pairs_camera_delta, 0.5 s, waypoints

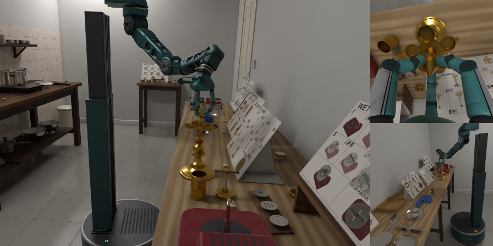R 66 -47 1146, -4 96 26, 66 -17 73, 23, tips 0 -21 151, 15 9 151, -17 10 151. Base. Camera 535, 4 -96 -26

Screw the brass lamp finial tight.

position x=+0 y=-1 z=-1 rotation rx=-1.0 ry=+27.3 rz=+7.8 grip=-14 thumb thumb_x=+0 thumb_y=+18 thumb_z=-9 index index_x=-21 index_y=-12 index_z=-13 middle middle_x=+22 middle_y=-13 middle_z=-14 | base forward=+0 left=+0 turn_left=+0.0
